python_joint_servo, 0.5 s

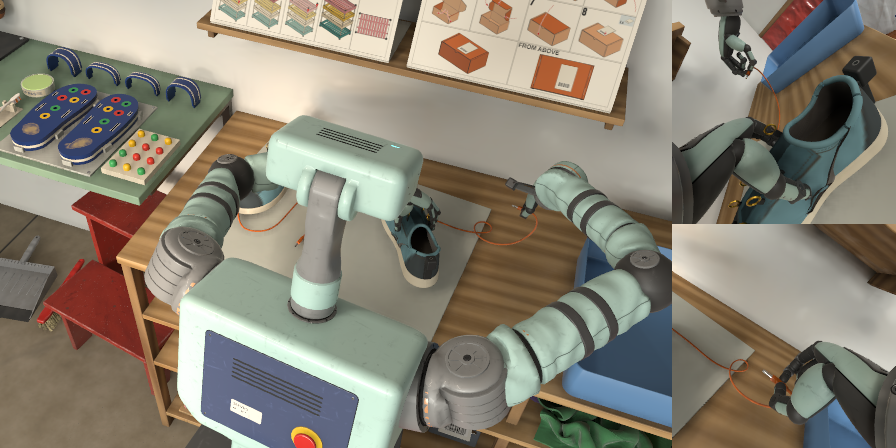R joints 107 66 -96 86 97 -48 69, 674 -207 177, 0 24 -97, 100 -3 0, 0, tips 15 32 91, 16 46 91, 5 37 53. L joints 81 39 -58 89 90 -71 28, 584 0 117, 0 0 -100, -56 83 0, 61, tips 12 -5 105, 17 -80 107, 4 -79 105. Torso joints 166. Base. Camera -447 -247 1123, 66 28 -70, 43 -90 5
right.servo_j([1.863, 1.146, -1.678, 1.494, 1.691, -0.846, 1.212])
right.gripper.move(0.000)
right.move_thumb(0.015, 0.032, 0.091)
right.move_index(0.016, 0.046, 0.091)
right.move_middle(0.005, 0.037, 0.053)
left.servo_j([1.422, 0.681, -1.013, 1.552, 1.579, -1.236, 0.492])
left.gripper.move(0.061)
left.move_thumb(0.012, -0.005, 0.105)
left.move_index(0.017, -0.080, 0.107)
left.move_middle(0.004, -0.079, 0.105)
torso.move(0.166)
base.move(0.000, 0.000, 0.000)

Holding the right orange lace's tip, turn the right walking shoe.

right.servo_j([1.863, 1.146, -1.678, 1.495, 1.690, -0.846, 1.213])
right.move_thumb(0.017, 0.045, 0.084)
right.move_index(0.020, 0.030, 0.079)
left.servo_j([1.409, 0.636, -0.965, 1.491, 1.847, -1.304, 0.043])
left.gripper.move(0.046)
left.move_thumb(0.013, -0.031, 0.102)
left.move_index(0.017, -0.068, 0.108)
left.move_middle(0.004, -0.066, 0.104)
